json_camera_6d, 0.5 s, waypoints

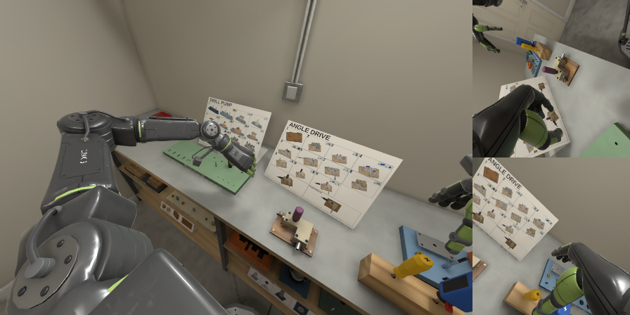R 408 123 308, 0 77 64, 58 -52 62, 96, tips 15 -12 123, 21 106 124, 4 106 125, -13 107 122, -28 104 102. L 41 55 624, 32 43 84, -75 -43 50, 22, tips 15 -21 124, 16 -72 125, 6 -44 75, -10 -40 67, -21 -39 60. Base. Head 36 40. Camera 607, 0 -77 -64
{"right": {"position": [0.408, 0.123, 0.308], "rotation": [-0.814, -0.373, 0.446, 0.581, -0.522, 0.624], "gripper": 0.096, "thumb": [0.015, -0.012, 0.123], "index": [0.021, 0.106, 0.124], "middle": [0.004, 0.106, 0.125], "ring": [-0.013, 0.107, 0.122], "little": [-0.028, 0.104, 0.102]}, "left": {"position": [0.041, 0.055, 0.624], "rotation": [-0.583, 0.791, -0.188, -0.748, -0.431, 0.505], "gripper": 0.022, "thumb": [0.015, -0.021, 0.124], "index": [0.016, -0.072, 0.125], "middle": [0.006, -0.044, 0.075], "ring": [-0.010, -0.040, 0.067], "little": [-0.021, -0.039, 0.060]}, "base": [0.000, 0.000, 0.000], "head": [0.620, 0.697]}

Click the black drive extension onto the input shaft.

{"right": {"position": [0.409, 0.123, 0.308], "rotation": [-0.814, -0.375, 0.445, 0.581, -0.521, 0.625], "gripper": 0.096, "thumb": [0.015, -0.012, 0.123], "index": [0.021, 0.106, 0.124], "middle": [0.004, 0.106, 0.125], "ring": [-0.013, 0.107, 0.122], "little": [-0.028, 0.104, 0.102]}, "left": {"position": [0.015, 0.022, 0.668], "rotation": [-0.089, 0.976, -0.199, -0.994, -0.076, 0.075], "gripper": 0.022, "thumb": [0.015, -0.021, 0.124], "index": [0.015, -0.072, 0.125], "middle": [0.006, -0.043, 0.074], "ring": [-0.010, -0.040, 0.067], "little": [-0.020, -0.039, 0.059]}, "base": [0.000, 0.000, 0.000], "head": [0.622, 0.697]}
